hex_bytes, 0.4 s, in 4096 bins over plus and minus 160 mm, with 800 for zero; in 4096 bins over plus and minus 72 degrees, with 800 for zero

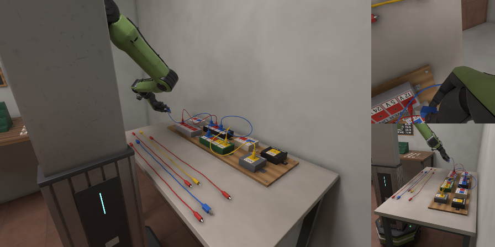R -126 307 1076, 95 32 -8, -21 79 57, 0, tips 15 38 124, 16 62 126, 7 44 64, -10 38 59. Base. Camera 1258, -1 36 93, 100 2 0

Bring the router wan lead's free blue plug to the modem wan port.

4D27F7BA892793CAF4FFF800800800800800800800800800800800800800800800
